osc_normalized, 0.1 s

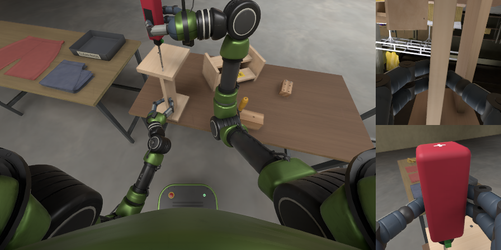R 551 97 511, 59 80 -15, 81 -59 2, 34, tips 0 -21 141, 12 31 148, -12 31 148. L 542 105 168, 94 -35 -1, 35 94 0, 12, tips 0 14 144, 12 -15 146, -12 -15 146. Base. Head 0 60. Camera 97 0 701, 50 0 -87, 0 -100 0

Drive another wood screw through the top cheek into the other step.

[0.003, -0.001, -0.005, 0.000, 0.000, 0.000, 0.69, 0.000, 0.000, 0.000, 0.000, 0.000, 0.000, 0.000, 0.000, 0.000, 0.000, 0.000, 0.000, 0.000, 0.000, 0.000, 1.00, 0.000, 0.000, 0.000, 0.000, 0.000, 0.000, 0.000, 0.000, 0.000, 0.000, 0.000, 0.000, 0.000, 0.000]
